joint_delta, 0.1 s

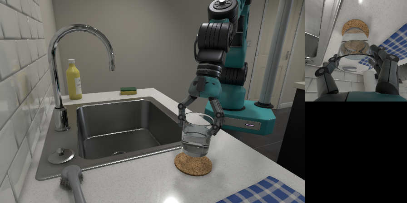R joints 7 30 99 0 31 -90, 577 -74 1021, 34 -5 -94, 14 99 0, 71, tips 0 -44 122, 19 38 123, 0 41 123, -19 36 123. Camera 1014 -18 1226, -88 -36 -32, -39 92 2

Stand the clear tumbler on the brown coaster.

R500506499500494500485t500517500i500489499m500487500r500490499
